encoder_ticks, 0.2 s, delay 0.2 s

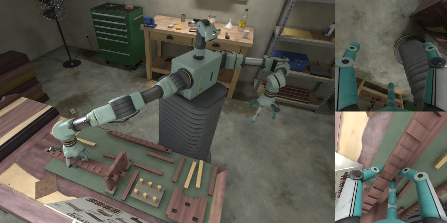R joints 142 73 75 64 -97 -77 134, -68 -790 131, 1 -2 -100, -42 91 -2, 28, tips 0 -29 147, 14 12 144, -13 12 144. L joints 94 33 -85 114 -123 118 -48, 436 121 228, 0 0 -100, 0 -100 0, 142, tips 0 82 147, 71 -41 147, -71 -41 147. Torso joints 334. Base. Camera 615 -856 969, -52 53 -67, 70 71 3
3667,2884,2906,2774,943,1176,3568,28,0,-29,147,14,12,144,-13,12,144,3123,2426,1084,3343,649,3385,1498,142,0,82,147,71,-41,147,-71,-41,147,334,0,0,2048

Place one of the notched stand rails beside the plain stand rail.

3674,2888,2907,2772,948,1166,3570,14,0,-23,145,15,10,144,-15,10,144,3123,2426,1084,3344,649,3385,1499,142,0,82,147,71,-41,147,-71,-41,147,334,0,0,2048
